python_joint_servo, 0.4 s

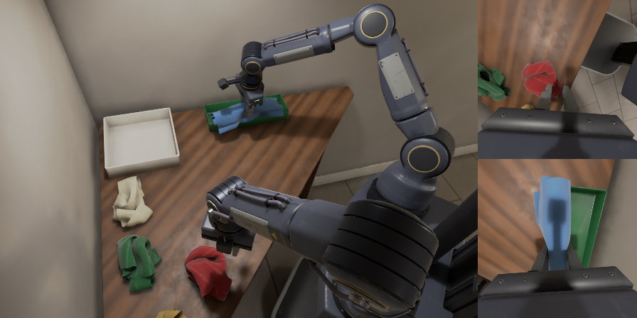R joints 9 47 19 75 -45 63 -28, 593 -227 106, 10 -9 -99, 80 -58 13, 33. L joints 3 16 4 117 -28 50 -55, 382 234 132, 0 -1 -100, -97 -26 1, 22. Torso joints 461. Base. Camera 223 521 889, 28 -55 -78, -86 -50 4
right.servo_j([0.148, 0.823, 0.326, 1.316, -0.789, 1.101, -0.494])
right.gripper.move(0.033)
left.servo_j([0.050, 0.283, 0.072, 2.048, -0.481, 0.880, -0.969])
left.gripper.move(0.022)
torso.move(0.461)
base.move(0.000, 0.000, 0.000)

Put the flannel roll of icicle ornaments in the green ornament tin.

right.servo_j([0.205, 0.861, 0.300, 1.190, -0.789, 1.106, -0.498])
right.gripper.move(0.031)
left.servo_j([0.049, 0.282, 0.072, 2.047, -0.480, 0.882, -0.969])
base.move(0.000, 0.000, 0.001)
